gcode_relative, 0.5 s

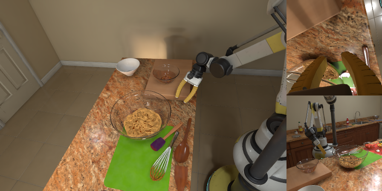R 471 200 94, 4 55 -84, -86 -40 -30, 36. Camera -96 683 858, 66 -29 -69, -50 -86 -12

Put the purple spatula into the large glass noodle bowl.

G91 G1 X-72.6 Y68.5 Z-34.1 A-6.5 B12.4 C-12.3 S35.5
